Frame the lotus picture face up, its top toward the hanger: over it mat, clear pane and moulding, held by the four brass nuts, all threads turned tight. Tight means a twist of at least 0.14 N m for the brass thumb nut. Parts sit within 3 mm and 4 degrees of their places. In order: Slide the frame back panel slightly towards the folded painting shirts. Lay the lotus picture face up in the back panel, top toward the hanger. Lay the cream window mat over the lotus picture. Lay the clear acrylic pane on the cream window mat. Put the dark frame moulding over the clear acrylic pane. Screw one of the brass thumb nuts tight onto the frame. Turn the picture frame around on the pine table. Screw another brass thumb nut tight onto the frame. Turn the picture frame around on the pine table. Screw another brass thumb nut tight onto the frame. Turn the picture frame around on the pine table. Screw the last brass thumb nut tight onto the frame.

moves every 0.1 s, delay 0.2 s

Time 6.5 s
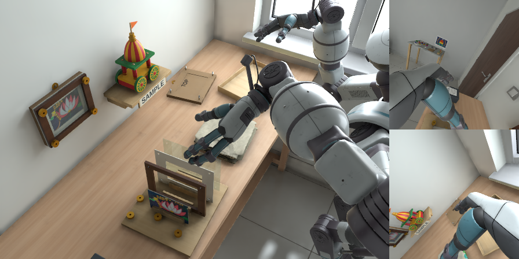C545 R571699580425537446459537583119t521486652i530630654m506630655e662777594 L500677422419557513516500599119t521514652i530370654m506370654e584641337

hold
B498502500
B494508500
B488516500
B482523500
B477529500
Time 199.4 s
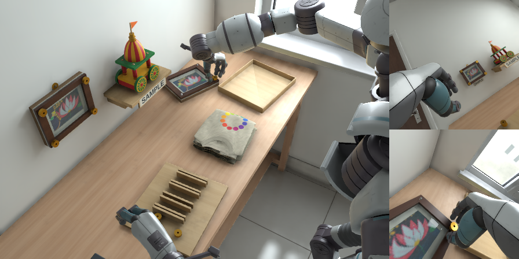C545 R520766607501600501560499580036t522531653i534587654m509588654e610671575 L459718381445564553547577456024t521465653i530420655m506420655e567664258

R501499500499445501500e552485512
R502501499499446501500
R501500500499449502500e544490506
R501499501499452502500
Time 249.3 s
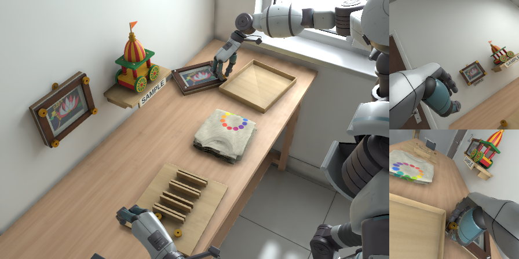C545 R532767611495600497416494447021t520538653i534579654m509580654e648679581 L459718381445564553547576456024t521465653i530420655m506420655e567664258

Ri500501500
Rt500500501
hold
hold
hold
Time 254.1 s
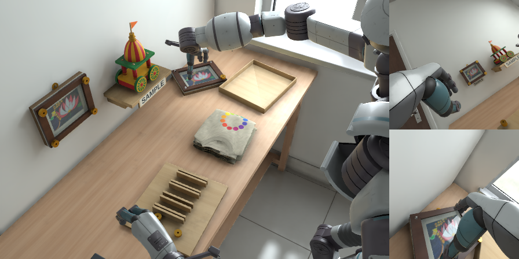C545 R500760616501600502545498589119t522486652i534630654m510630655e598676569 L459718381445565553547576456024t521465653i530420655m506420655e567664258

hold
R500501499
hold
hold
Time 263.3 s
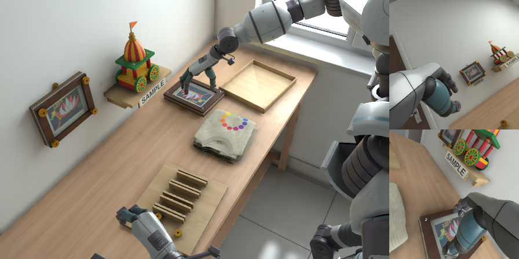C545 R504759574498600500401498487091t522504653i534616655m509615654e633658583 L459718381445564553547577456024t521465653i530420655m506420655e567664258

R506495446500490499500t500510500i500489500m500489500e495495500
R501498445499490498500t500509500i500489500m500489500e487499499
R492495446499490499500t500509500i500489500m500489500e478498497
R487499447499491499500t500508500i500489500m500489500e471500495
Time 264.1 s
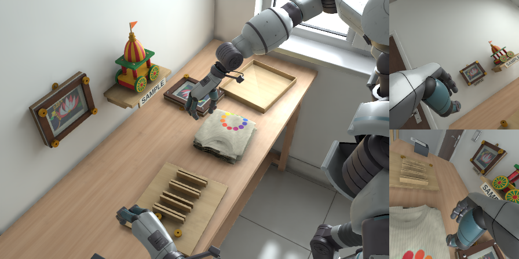C545 R505755530500600501408500461043t522526653i533590655m509589654e624655581 L459718381444564553547577456024t521465653i530420655m506420655e567663258

R472499453500492500500t500501500i500499500m501500500e456503485
R471500453500492500500e456504483
R471501453500492500500t500497501e456505481
R470498454500492501500e458504479
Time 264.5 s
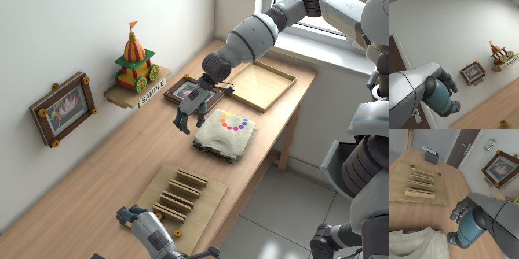C545 R494755509500600500413500450033t522532652i533586654m509585653e606656576 L459718381444564553547577456024t521465653i530420655m506420655e567664258

R472500453500492500500e458505476
R472501453500492500500e458506474
R471501453500493501500e460506473
R471501454500493501500e461508471
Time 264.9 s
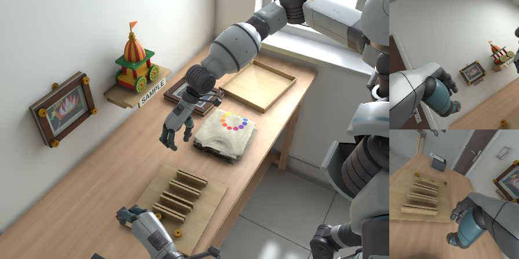C545 R482755489501600500420501440038t522529653i533587655m509587654e587658566 L459718381445564553547577456024t521465653i530420655m506420655e567663258

R470499454500492501500e463508469
R471500453499492500500e464510467
R471500453499492500500e465511465
R471500454500492501500e467511464
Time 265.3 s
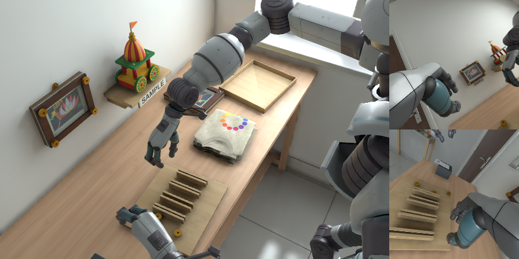C545 R470755469500600501427501431038t522529653i533587655m509587654e571661553 L459718381445564553547576456024t521465653i530420655m506420655e567663258

R471500454500492501500e468512462
R472500453500492501500e469513459
R471500453500493501500e471514456
R471500454500493501500e473514454
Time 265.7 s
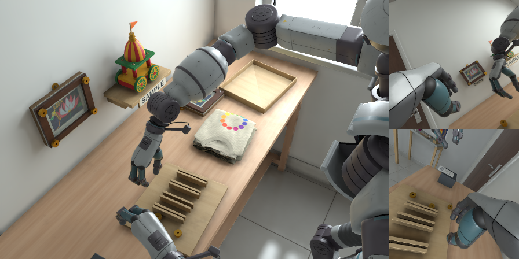C545 R458755449501600500436500423038t522529653i533587655m509587654e556666537 L459718381445564553547576456024t521465653i530420655m506420655e567664258

R475508459500493501500e477517456
R480513466500494501500e484524461
R487515479e494528473
R493513490500499501500e500526484
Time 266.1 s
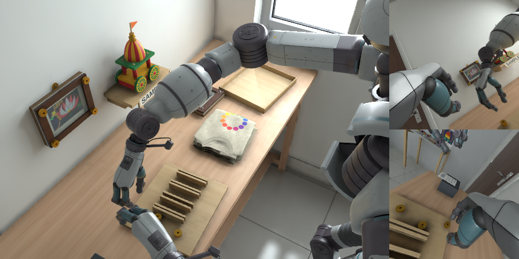C545 R446756430501600500445500417038t522529653i533587655m509587654e545672518 L459718381445564553547576456024t521465653i530420655m506420655e567664258

R497508498e502516494
hold
hold
hold
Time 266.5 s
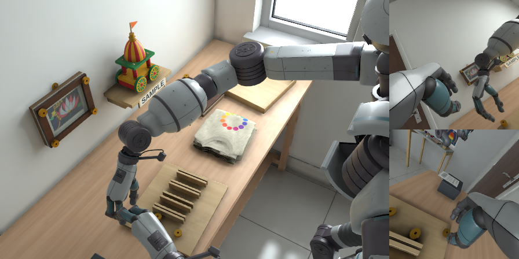C545 R442762424501600500448500415038t522529653i533587655m509587654e544682509 L459718381445564553547576456024t521465653i530420655m506420655e567663258

hold
hold
R500505501
R501510501e503513498
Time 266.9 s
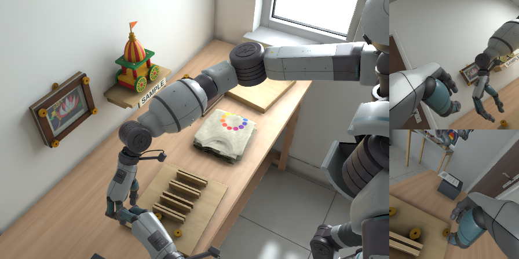C545 R442762424500600500447500415038t522529653i533587655m509587654e544682510 L459718381445564553547577456024t521465653i530420655m506420655e567663258

R501515501e505522497
R501518502
R501519502
R500516501
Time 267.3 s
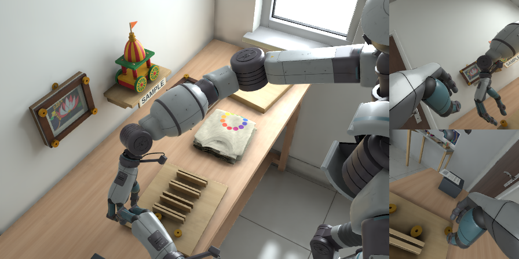C545 R443766424500600500447500415038t522529653i533587655m509587654e545687509 L459718381445564553547576456024t521465653i530420655m506420655e567663258

R500511500
R500507500
hold
hold
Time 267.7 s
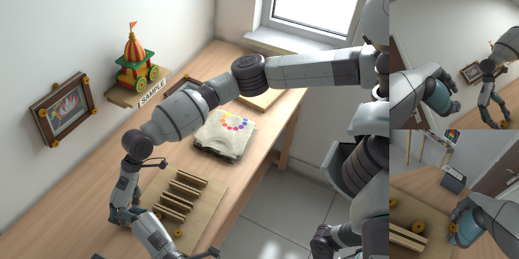C545 R443772424500600500447500415038t522529653i533587655m509587654e546692507 L459718381445564553547577456024t521465653i530420655m506420655e567664258

hold
R500502501t500503500i500498500m500498500
R500500501t500506500i500495500m500495500
Rt500510500i500492500m500492500
R500500500t500511500i500490500m500490500
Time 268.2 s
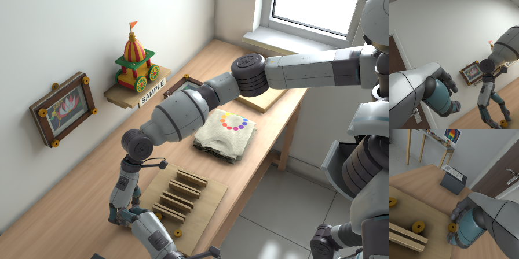C545 R443772425500600500447500415037t522529653i533587655m509587654e546692507 L459718381445564553547576456024t521465653i530420655m506420655e567664258

Rt500505500i500495500m500495500
Rt500505500i500495500m500495500
Rt500503498i500499499m499500499
Rt501507498i499497499m499498499
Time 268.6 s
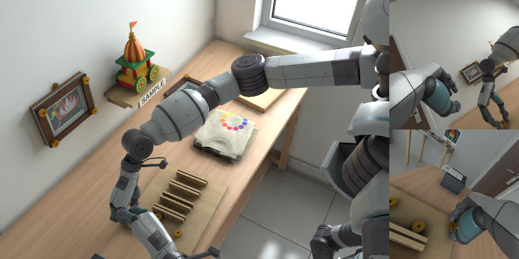C545 R443772425500600500447500415020t521538654i534578655m509577655e546692507 L459718381445564553547577456024t521465653i530420655m506420655e567664258

Rt501512496i499495498m499497498
R500498500t501511497i499494498
R500492500i499493498m500496499
R501484501
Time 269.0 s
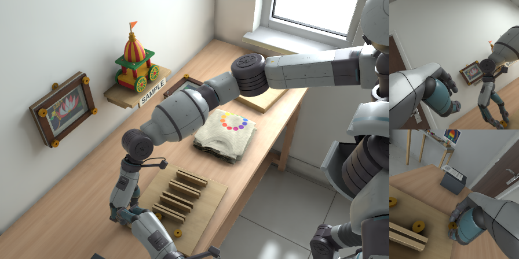C545 R443772425500600500447500415017t521540653i534579655m509576654e546692507 L459718381445564553547576456024t521465653i530420655m506420655e567664258

R503473505500499500500t501506499i499494499m500498500e500483513
R506465512500498500500e502479520
R512465523500497500500e508481529
R518474533500496499500t502508498i499494498m500498499e515488535
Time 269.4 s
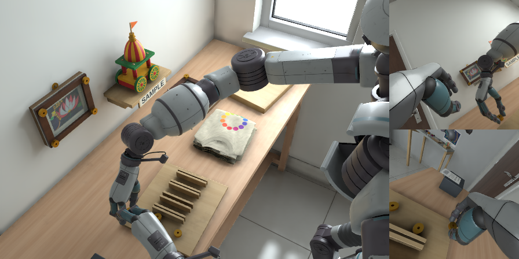C545 R444763426500600500448500414016t521540653i534578655m509576654e546688510 L459718381445564553547577456024t521465653i530420655m506420655e567664258

R522485542500495499500t502510498i499493498m500497499e520495538
R524493546499494499500t502510497e524499538
R525497548499494499500t502511497i499492498m500496499e527501537
R525497549500494499500e528501535
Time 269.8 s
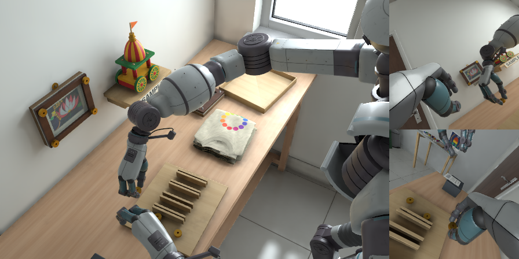C545 R451754440499600501454500411016t521540653i534578655m509575654e551682525 L459718381445564553547577456024t521465653i530420655m506420655e567664258

R526498549500494499500e528502533
R526499549500494499500e529501531
R526499548500493499500e529500529
R525499549500493499500e529500527
